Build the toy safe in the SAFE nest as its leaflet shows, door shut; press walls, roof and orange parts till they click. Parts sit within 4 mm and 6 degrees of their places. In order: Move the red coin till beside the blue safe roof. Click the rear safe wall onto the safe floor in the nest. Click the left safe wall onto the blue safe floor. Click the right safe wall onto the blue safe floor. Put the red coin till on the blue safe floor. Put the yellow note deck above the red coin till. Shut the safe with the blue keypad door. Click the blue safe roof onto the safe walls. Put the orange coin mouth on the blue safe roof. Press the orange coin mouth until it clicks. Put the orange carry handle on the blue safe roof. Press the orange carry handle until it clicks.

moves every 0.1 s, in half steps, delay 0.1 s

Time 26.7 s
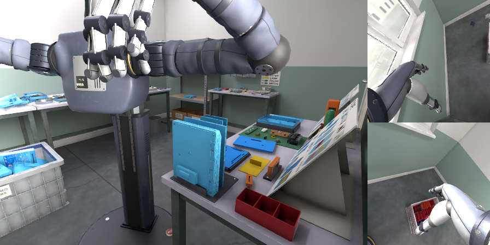C517 R368500333500600500474500403096t515488623i521606624m504606625r487607622l472604602e304472392 L480499312500600500526500596096t515512623i521394624m504394625r488393622l472396602e549493362

B500500461
B500500465
R503500499 B500500468
L502500501 B500500472
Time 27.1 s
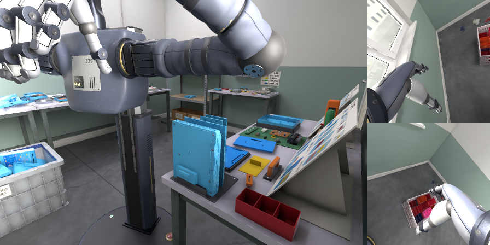C517 R356500341500600500463500407096t515488623i521606624m504606625r487607622l472604602e300472407 L465499307500600500538500593096t515512623i521394624m504394625r488393622l472396602e540493349

B500500476
B500500481
B500500485
R501498498 L502500501 B500500489
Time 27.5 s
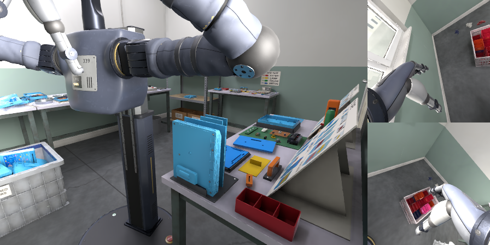C517 R349500347500600500456500410096t515488623i521606624m504606625r487607622l472604602e298472418 L454499305500600499545500589096t515512623i521394624m504394625r488393622l472396602e532493340

B500500493
hold
B495500500
B487500500
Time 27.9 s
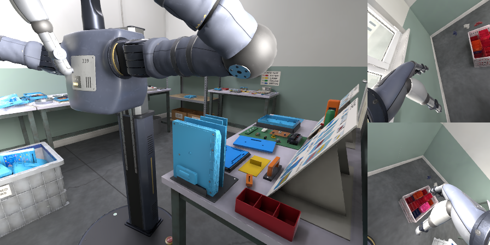C517 R347499348500600500454500411096t515488623i521606624m504606625r487607622l472604602e297472420 L452499304500600499546500589096t515512623i521394624m504394625r488393622l472396602e531493339

B478500500
B469500500
B461500501
B453500501
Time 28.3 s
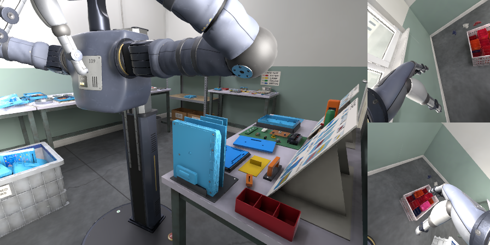C517 R351500355500600500454500411096t515488623i521606624m504606625r487607622l472604602e301472427 L456499311500600500546500589096t515512623i521394624m504394625r488393622l472396602e535493347

B446500500
B440500500
R502498505 B436500500
B432500500
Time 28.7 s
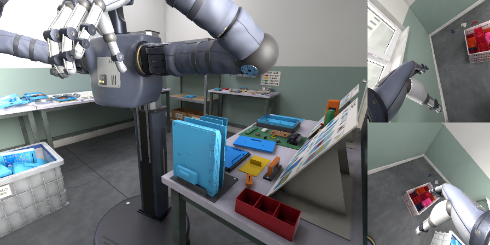C517 R361500375500600500454500411096t515488623i521606624m504606625r487607622l472604602e312472447 L466499331500600500546500589096t515512623i521394624m504394625r488393622l472396602e545493366

B430500500
B429500500
B429500500
B430500500
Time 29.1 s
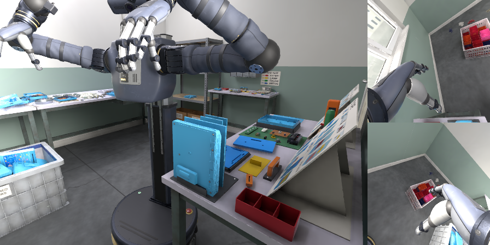C517 R375499401500600500454500411096t515488623i521606624m504606625r487607622l472604602e325472473 L480499358500600499546500589096t515512623i521394624m504394625r488393622l472396602e559493393

B433500501
B437500501
B442500500
B448500500
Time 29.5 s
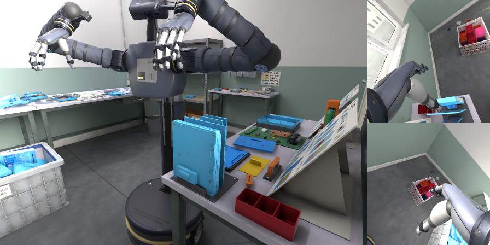C517 R389499427500600500454500411096t515488623i521606624m504606625r487607622l472604602e338472498 L494498384500600499546501589096t515512623i521394624m504394625r488393622l472396602e572493418

B456500500
B464500500
B472500500
B480500500
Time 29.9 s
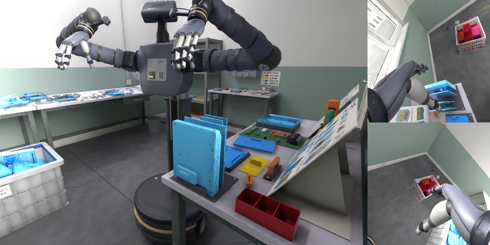C517 R398499444500600500454500411096t515488623i521606624m504606625r487607622l472604602e347472515 L503498401500600499546501589096t515512623i521394624m504394625r488393622l472396602e581493435

B490500500
B498500503
B503500509
B505500519
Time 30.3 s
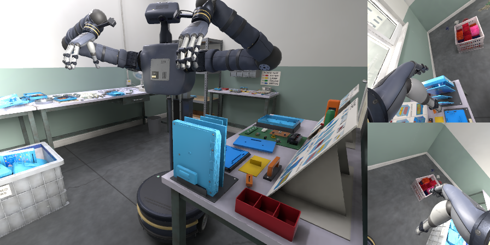C517 R400499449500600500454500411096t515488623i521606624m504606625r487607622l472604602e350472520 L505498406500600499546501589096t515512623i521394624m504394625r488393622l472396602e584493440

B508500528
B510500538
R503500499 L504500500 B512500546
R502502496 B514500554
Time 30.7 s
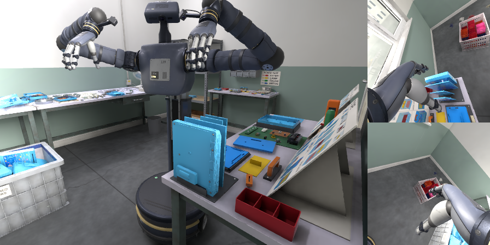C517 R407499438500600500463500407096t515488623i521606624m504606625r487607622l472604602e351472501 L516498405500600499538500593096t515512623i521394624m504394625r488393622l472396602e592493449

B516501560
B518501567
B519501572
R503498499 B520501576
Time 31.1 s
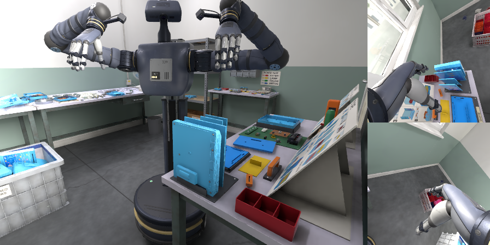C517 R422500422500600500478500402096t515488623i521606624m504606625r487607622l472604602e356472478 L534499406500600500523500597096t515512623i521394624m504394625r487393622l472396602e602493460

L502500501 B521501580
B522502583
B522502585
L502500501 B522502584
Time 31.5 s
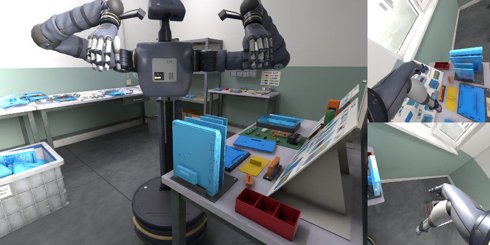C517 R447499403500600500501500400096t515488623i521606624m504606625r487607622l472604602e370472442 L560499414500600500500500600096t515512623i521394624m504394625r488393622l472396602e614493482

B522502582
R499500502 B522502581
B521502578
B520501573
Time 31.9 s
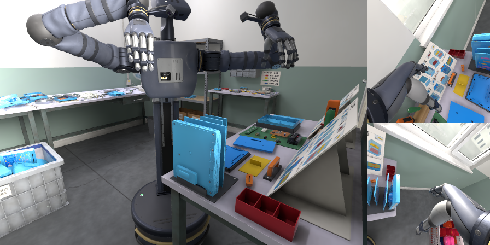C517 R483499389500600500528500404096t515488623i521606624m504606625r487607622l472604602e400472402 L588499430500600500472500596096t515512623i521394624m504394625r487393622l472396602e621493513

B518501568
B516501563
B515501557
B513501548
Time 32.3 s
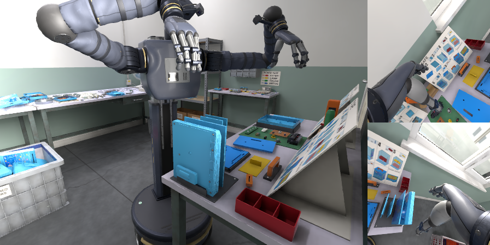C517 R507500385500600500545500411096t515488623i521606624m504606625r487607622l472604602e419472387 L603499444500600500456500590096t515512623i521394624m504394625r487393622l472396602e621493529

R498500499 L498500499 B511501539
B508501531
R496498500 L496498498 B506500522
B503500512
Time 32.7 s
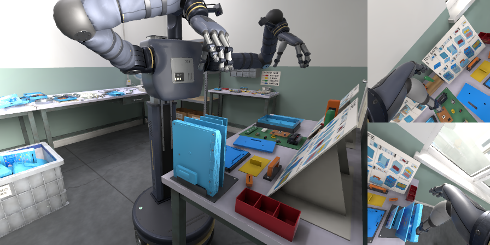C517 R524500385500600500555500417096t515488623i521606624m504606625r487607622l472604602e437472376 L612499456500600500445500584096t515512623i521394624m504394625r488393622l472396602e619493541

R496500500
L498500499
hold
hold
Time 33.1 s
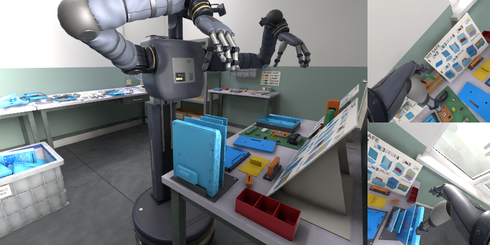C517 R526500385500600500557500418096t515488623i521606624m504606625r487607622l472604602e439472374 L613499457501600500443500582096t515512623i521394624m504394625r488393622l472396602e619493543

hold
B497500500
B487500500
B474500500
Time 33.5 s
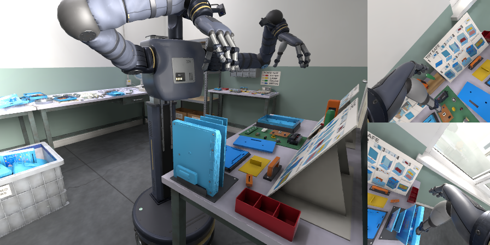C517 R526500385500600500557500418096t515488623i521606624m504606625r487607622l472604602e439472374 L613499458500600500443500582096t515512623i521394624m504394625r487393622l472396602e619493544

B468500500
B474500501
hold
hold
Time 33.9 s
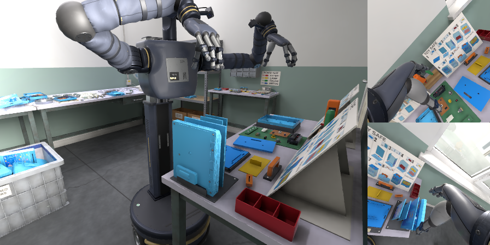C517 R518499396501600499557499418096t515488623i521606624m504606625r487607622l472604602e432472383 L605498469501600499443501582096t515512623i521394624m504394625r488393622l472396602e613493552

hold
hold
hold
hold
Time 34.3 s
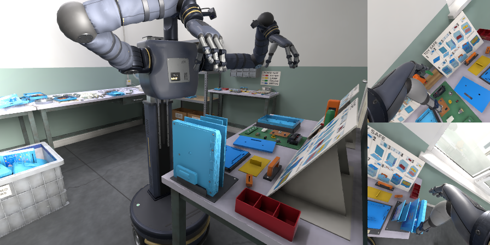C517 R519500394500600500557500418096t515488623i521606624m504606625r487607622l472604602e433472384 L607499467500600500443500582096t515512623i521394624m504394625r488393622l472396602e612493553

hold
hold
hold
hold
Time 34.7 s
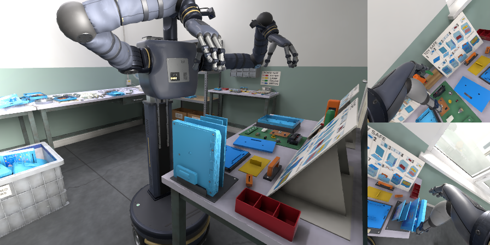C517 R519500394500600500557500418096t515488623i521606624m504606625r487607622l472604602e432472384 L607499467500600500443500582096t515512623i521394624m504394625r488393622l472396602e612493553

hold
hold
Ri501500500r500487501l500497502
Ri502500500m501500500r500460494l502476507
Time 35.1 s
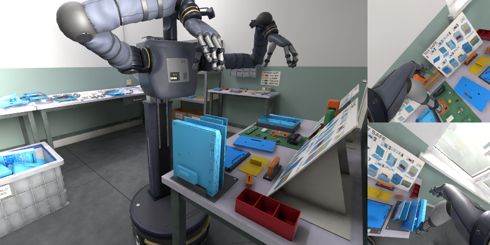C517 R519500394500600500557500418096t515488623i521606624m504606625r487603622l472604603e432472384 L607499467501600500443500582096t515512623i521394624m504394625r488393622l472396602e612493553

Ri502500500m502500500r502440468l506444494
Rm502500500r503452451l507441464
Rr502479456l504466454
Rr501496477l501494469
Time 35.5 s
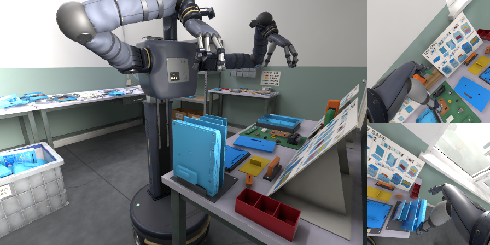C517 R519500395500600500557500418096t515488623i523605624m506606625r490541581l479539582e432472384 L607499467501600500443500582096t515512623i521394624m504394625r488393622l472396602e612493553

Rl500501488
hold
Rr500500499
Rl500500498 Li501500500r500513502l500503502
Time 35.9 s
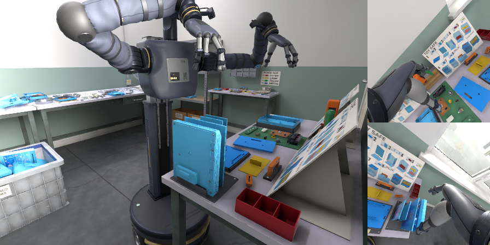C517 R519500394500600500557500418096t515488623i523606624m506606625r490540567l479539561e432472384 L607499467501600500443500582096t515512623i521394624m504394625r488393622l472396602e612493553

Li502500500m501500500r500540494l502524507
Li502500500m502500500r502560468l506556494
Lr503548450l507559464
Lr502521456l504534454
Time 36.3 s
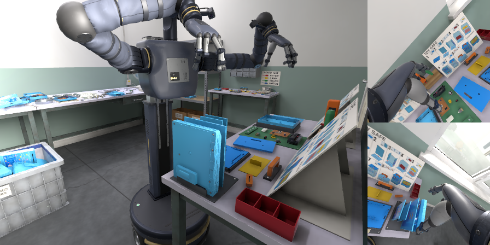C517 R519500394500600500557500418096t515488623i523606624m506606625r490540567l478539559e432472384 L607499467501600500443500582096t515512623i523395624m505394625r488450601l476442603e612493553

Lr501504477l501506469
Lr500500493l500499488
Rt500502501i500497501m500498500 Lr500500498
R501502498499494502500t500510501i500487501m500490500 Lr500500499
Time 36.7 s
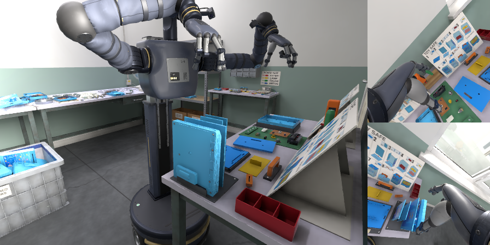C517 R519500394500600500557500418096t515488623i523605625m506606625r490540567l478539559e432472384 L607499467501600500443500582096t515512623i523394624m506394625r490460567l478461561e612493553

R503506495498486504500t500511501i500486501m500488500 Lr500500499l500500498
R507516488495476504500t500513501i501489500m500488500
R511526479494468506500t500512500i501490500m500488500
R516534470494464506500t500512500i500489500m500488500
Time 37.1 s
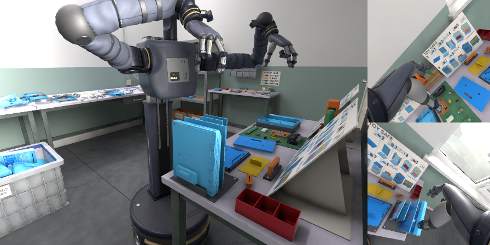C517 R520502393497600498567500426074t515502625i524589626m506592625r490540566l478539559e432473383 L607499467501600500443500582096t515512623i523394624m506394625r490460566l478461560e612493553

R517538464493464505500t500511500i500489500m500488500
R519542460490462506500t500511500i500488500m500488500
R520542458490462506500t500510500i500488500m500488500
R519544456491462504500t500509500i500488500m500488500
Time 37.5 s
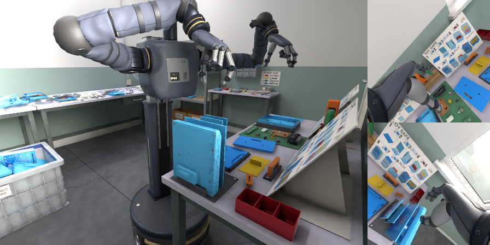C517 R524510385494599491585501447043t515516625i524574626m506576625r490540566l478539559e430480382 L607499467501600500443500582096t515512623i523394624m506394625r490460566l478461559e612493553

R520544454492462502500t500510500i500494500m500495500
R520546454490462502500t500509500i500496500m500495500
R521546452490464502500t500504500m500496500e496524498
R519548451490464502500t500505499i499496499m500496499r500501499e501522498
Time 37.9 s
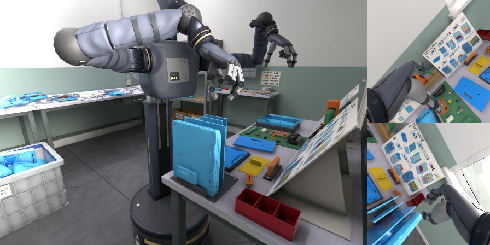C517 R528520374495598483596500473023t515528625i524565626m506567626r490540566l478539559e429487382 L607499467501600500443500582096t515512623i523394624m506394625r490460566l478461559e612493553

R521548452488462501500t500501500i500500499m500499500r500501500e505522498
R520552454488462501500i500501500e508530498
R521554452488462501500e511530497
R523560453489462499500
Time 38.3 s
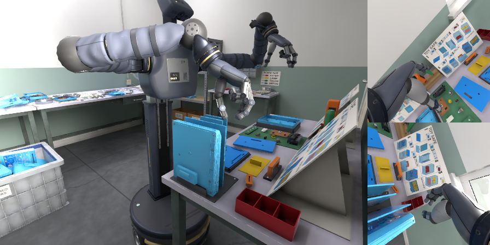C517 R533530364500597474600500500020t515529625i524564625m506565625r490541566l478539559e430492381 L607499467501600500443500582096t515512623i523394624m506394625r490460566l478461559e612493553

R523564453490464497500
R523568453490464497500
R523572453490462497500
R525576457488462496500
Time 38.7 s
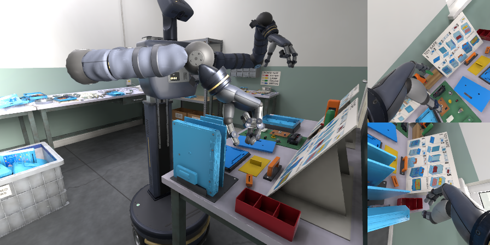C517 R538544354509595469596500526021t515529625i524565626m506565626r490541566l478539559e435499381 L607499467501600500443500582096t515512623i523394624m506394625r490460566l478461559e612493553

R525580457488462496500
R524582459489462494500
R522582462489462494500
R520578467489462494500
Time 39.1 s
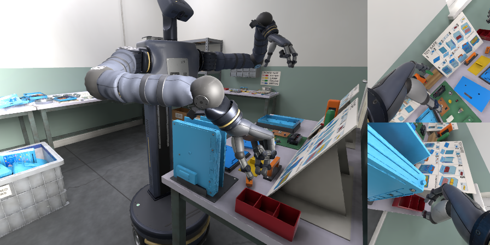C517 R544561345521592467585499552021t515529625i524565626m506565626r490541566l478539559e444510382 L607499467501600500443500582096t515512623i523394624m506394625r490460566l478461559e612493553

R516570474489462494500
R508554484492468494500
R505536491494474494500
R500518496496484498500
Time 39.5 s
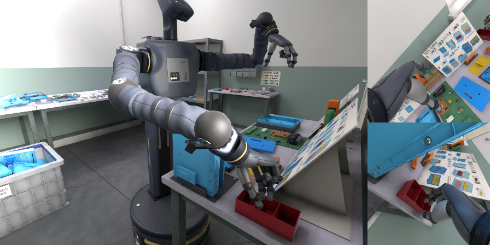C517 R548575340533589468570499571021t515529625i524565626m506565626r490541566l478539559e458519386 L607499467501600500443500582096t515512623i523394624m506394625r490460566l478461559e612493553

hold
hold
hold
hold
hold
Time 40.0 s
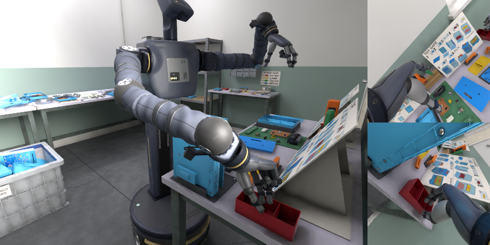C517 R548576340535588469566500575021t515529625i524565626m506565625r490541566l478539559e461520387 L607499467501600500443500582096t515512623i523394624m506394625r490460566l478461559e612493553

R501514498
R504528497
R503536499
R500534500498500499500
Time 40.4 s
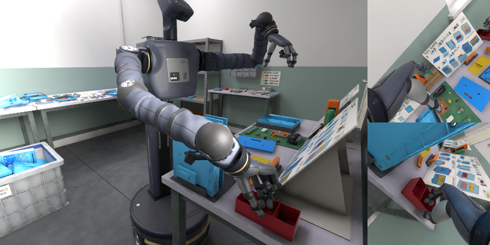C517 R548580339535588469566500575021t515529625i524565626m506565626r490541566l478539559e463521388 L607499467501600500443500582096t515512623i523394624m506394625r490460566l478461559e612493553

R500528500
R500520500
R500512500
hold
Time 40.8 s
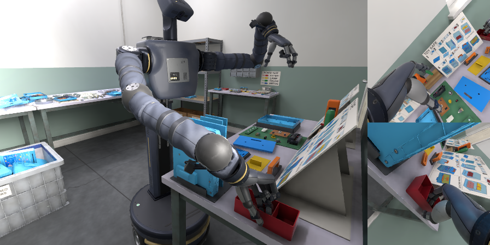C517 R548585339535588468566500575021t515529625i524565626m506565625r490541566l478539559e466523390 L607499467501600500443500582096t515512623i523394624m506394625r490460566l478461559e612493553

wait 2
Rt500506500i500494500m500495500
hold
Rt500506500i500494500m500494500
Rt500506500i500494500m500494500
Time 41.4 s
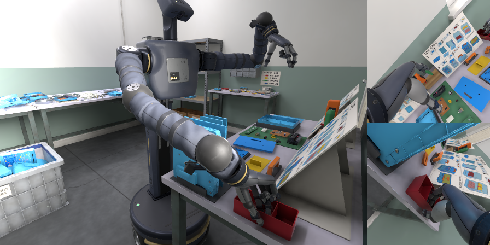C517 R548586339535588468566500575012t515533625i524560626m506561626r490541566l478539559e466523390 L607499467501600500443500582096t515512623i523394624m506394625r490460566l478461559e612493553

Rt500505500i500494500m500494500
Rt500506500i500493500m500494500
R500492500t500502499i500498499m500499499
R500482500t502519492i498491496m499492495r500500498l501500499
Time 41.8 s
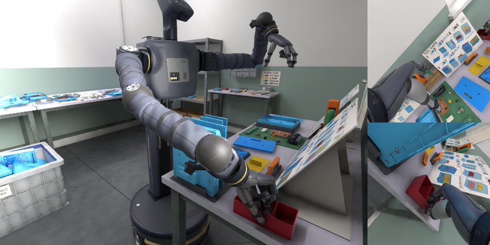C517 R548586339535588468566500575001t515538625i524554626m506554626r490541566l478539559e466523390 L607499467501600500443500582096t515512623i523394624m506394625r490460566l478461559e612493553

R500466500t505535481i495483491m499484490r500500497l501500497e482482488
R499448502t508545470i495480487m498479486r500500497
R497428501t508543472i496478487r500500497l501500497
R496414503i498474485r500500497
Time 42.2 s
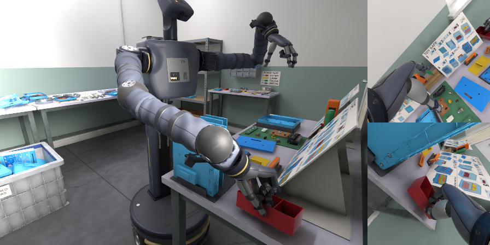C517 R548579339535588468566501575000t515542623i519554626m505553624r490540564l479539557e463520388 L607499467501600500443500582096t515512623i523394624m506394625r490460566l478461559e612493553

R497400505t505540474m498479487r500500497l501501498
R494394511i494474486r500500497l500500498e467454480
R492390516e465448481
R491390522r500501497l500500498e467450485
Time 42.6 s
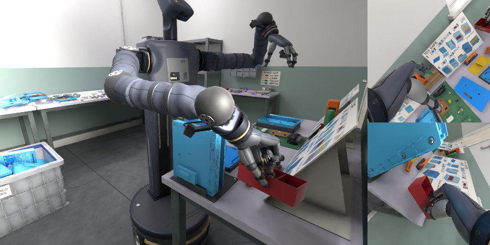C517 R547559340535588468566501575000t516543623i523554626m506553625r490540560l479539554e455512384 L607499467500600500443500582096t515512623i523394624m506394625r490460566l478461559e612493553

R489394533e465456488
R488398544e462458491
R489410560r499501498l500501499e461462493
R491426577
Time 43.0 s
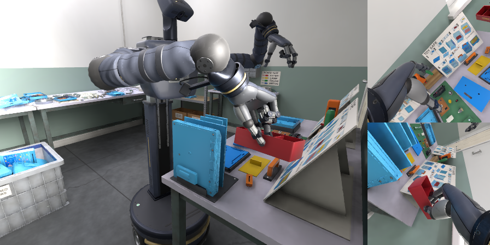C517 R545536347535588468566501575000t516543623i523554626m506553625r491541557l479539552e447502381 L607499467500600500443500582096t515512623i523394624m506394625r490460566l478461559e612493553

R497448591
R506470600r500501499l500501500
R513492607
R520510608e496494500
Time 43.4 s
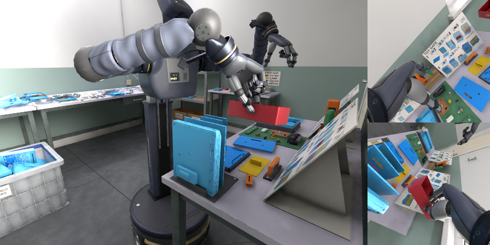C517 R544524366535588468567501575000t516543623i523554626m506553625r490542556l478541551e440498380 L606499467501600500443500582096t515512623i523394624m506394625r490460566l478461559e612493553

R528522605
R531530603
R533540599
R535544596
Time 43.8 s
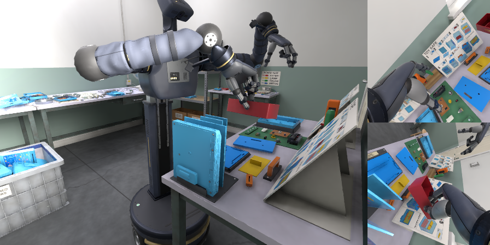C517 R550528388535588468567501575000t516543623i523554626m506553625r490543556l478541551e441498380 L607499467501600500443500582096t515512623i523394624m506394625r490460566l478461559e612493553

R539548593
R542550592t504540475i494474486l500501500
R541554590e561518510
R541558585
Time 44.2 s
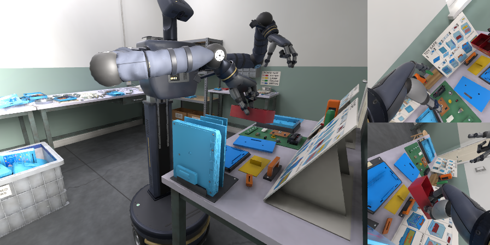C517 R558538408535588468566501575000t516543623i523554626m506553625r490543556l478541551e451501381 L607499467501600500443500582096t515512623i523394624m506394625r490460566l478461559e612493553

R542560583
R543562582
R544562580501500498500
R544566580
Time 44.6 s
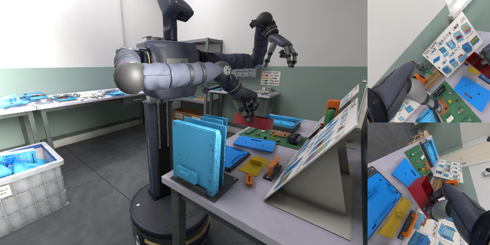C517 R567551426535588468566501575000t516543623i524554626m506553625r490543556l478542551e465508385 L607499467501600500443500582096t515512623i523394624m506394625r490460566l478461559e612493553

R543568577
R541570576
R539570571
R538568565
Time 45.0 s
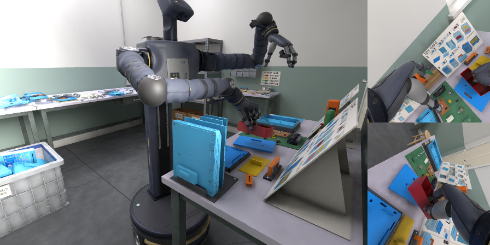C517 R576566443535588469567500575000t516543623i524554626m506553625r490543556l478542551e479519394 L607499467501600500443500582096t515512623i523394624m506394625r490460566l478461559e612493553

R528560549
R515548528
R506534510
R501522503
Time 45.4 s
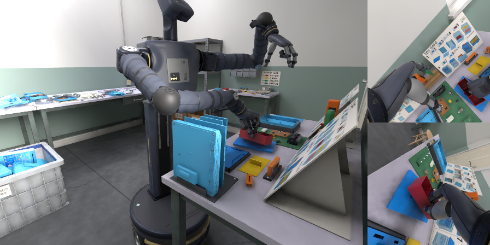C517 R582579454535588469567500575000t516543623i524554626m506553625r490543556l478542551e487528403 L607499467501600500443500582096t515512623i523394624m506394625r490460566l478461559e612493553

R499514497
hold
hold
R500502500
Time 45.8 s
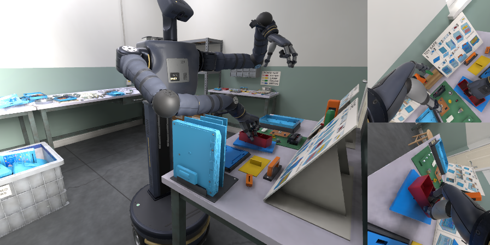C517 R583582454535588469567499575000t516542623i523554626m506552624r490543556l478542551e486530404 L607499467501600500443500582096t515512623i523394624m506394625r490460566l478461559e612493553

hold
Rt500522490i497486494m499490495
Rt500501500i500501500m500499500
Rt500499500i500502500m500501500
Rt500498500i500503500m500503500
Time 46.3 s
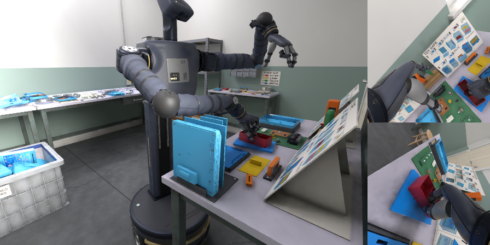C517 R583582454535588469567499575000t517540624i524555626m506553625r490543556l478542551e486530404 L607499467501600500443500582096t515512623i523394624m506394625r490460566l478461559e612493553

Rt500497499i500503499m500503499
Rt499492500i500509500m500508500r500499502l500499501
Rt499491500i500510499m500510500r500497503l501498505
Ri500509500m500510501r500498506l500499503
